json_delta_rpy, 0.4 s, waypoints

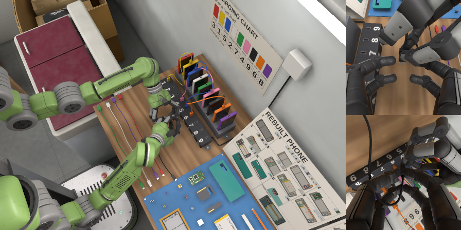R 571 -39 132, 68 45 -58, -3 81 59, 2, tips 19 -9 146, 18 9 146, -18 4 147, -18 -5 147. L 563 -10 92, 1 -64 -77, -100 -1 0, 24, tips 18 20 130, 18 -20 130, -18 -19 130, -18 20 130. Base. Camera 366 -433 1172, 19 37 -91, 87 -49 -2

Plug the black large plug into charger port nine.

{"right": {"position": {"x": 1.8, "y": -2.0, "z": -0.7}, "rotation": {"roll": -0.9, "pitch": -0.3, "yaw": 0.0}, "grip": 0.00, "thumb": {"thumb_x": 0.0, "thumb_y": 29.7, "thumb_z": -18.9}, "index": {"index_x": 0.0, "index_y": -41.7, "index_z": -31.3}, "middle": {"middle_x": 0.0, "middle_y": -41.6, "middle_z": -34.5}, "ring": {"ring_x": 0.0, "ring_y": 42.6, "ring_z": -35.0}}, "left": {"position": {"x": 0.4, "y": 17.3, "z": 7.6}, "rotation": {"roll": -0.4, "pitch": -0.2, "yaw": 0.1}, "thumb": {"thumb_x": 0.0, "thumb_y": -0.1, "thumb_z": 0.0}, "index": {"index_x": 0.0, "index_y": -0.1, "index_z": -0.2}, "middle": {"middle_x": 0.0, "middle_y": 0.0, "middle_z": -0.3}, "ring": {"ring_x": 0.0, "ring_y": 0.1, "ring_z": 0.0}}, "base": {"forward": -0.1, "left": 0.0, "turn_left": 0.0}}
